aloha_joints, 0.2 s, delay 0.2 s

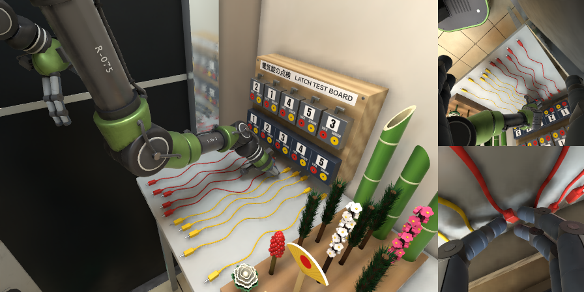R joints 44 5 70 -44 -55 -30, 423 -637 799, 54 -51 -67, 83 46 32, 9, tips 0 -14 144, 12 15 146, -12 10 147. L joints -60 -2 140 -25 -94 -144, 309 -91 1113, 8 -21 -97, 96 -26 14, 126, tips 0 75 145, 12 -74 147, -12 -74 147. Torso joints 727. Base. Camera -282 -404 1370, 83 -4 -56, -5 -100 0
[-1.046, -0.033, 2.439, -0.432, -1.638, -2.513, 1.00, 0.000, 0.075, 0.145, 0.012, -0.074, 0.147, -0.012, -0.074, 0.147, 0.767, 0.081, 1.221, -0.775, -0.963, -0.522, 0.07, 0.000, -0.014, 0.144, 0.012, 0.015, 0.146, -0.012, 0.010, 0.147, 0.727, 0.000, 0.000, 0.000]

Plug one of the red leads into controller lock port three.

[-1.045, -0.032, 2.438, -0.431, -1.638, -2.514, 1.00, 0.000, 0.075, 0.145, 0.012, -0.074, 0.147, -0.012, -0.074, 0.147, 0.767, 0.083, 1.217, -0.775, -0.963, -0.520, 0.00, 0.000, 0.001, 0.137, 0.012, 0.002, 0.141, -0.012, -0.005, 0.140, 0.727, 0.000, 0.000, 0.000]
